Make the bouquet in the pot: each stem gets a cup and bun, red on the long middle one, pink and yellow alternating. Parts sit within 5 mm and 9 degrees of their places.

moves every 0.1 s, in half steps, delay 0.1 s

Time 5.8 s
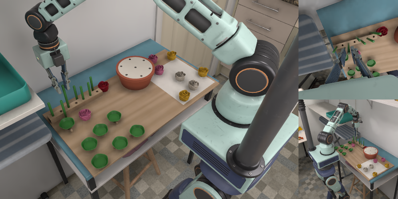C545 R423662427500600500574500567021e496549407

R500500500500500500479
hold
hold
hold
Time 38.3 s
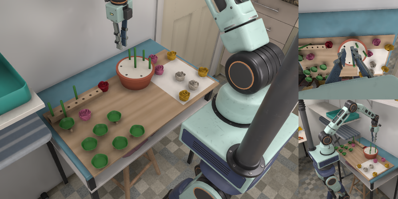C545 R475651486500600500556500583020e527536432

R423500425500502500500
R425504426
R423508425500502500500
R423512425
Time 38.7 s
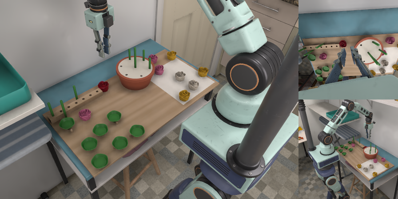C545 R458650469500600500557500582020e519536424

R423516425499504502500
R424522427
R426528428
R432534434500502500500
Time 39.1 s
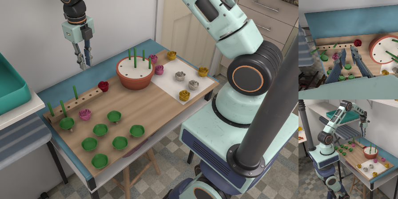C545 R440654451500600500559500581020e509541417

R443538443
R466534465499502502500
R484528483499502502500
R495514496
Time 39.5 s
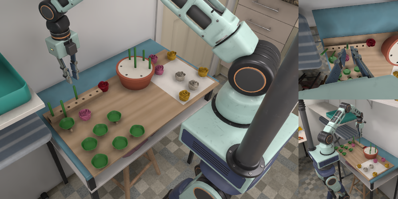C545 R429662440501600500560500580020e500548413

R498504499
hold
R500500500
R500502500
R501512498
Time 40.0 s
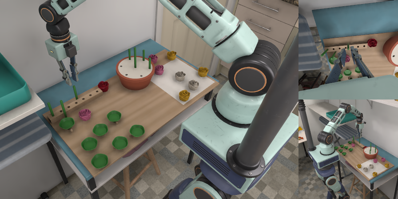C545 R429663440500600500561500579020e499549413

R502522496
R500536496
R499542497
R500538500e494520508
